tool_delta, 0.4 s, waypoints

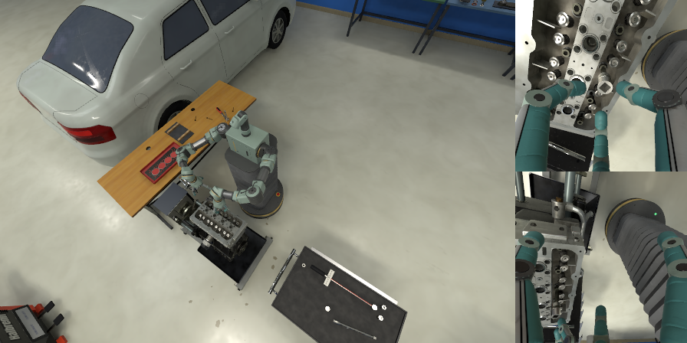R -563 1491 728, 14 99 6, 75 -14 65, 142, tips 0 -82 147, 71 41 147, -71 41 147. L -406 1514 549, -10 98 -14, -31 10 94, 44, tips 0 30 147, 26 -15 147, -27 -15 147. Base. Camera 2515, -7 87 49, 100 9 0

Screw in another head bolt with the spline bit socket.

R500500500i499500500m500500499 L498505539500500500499t500500500i500499500m500500500 B500500500
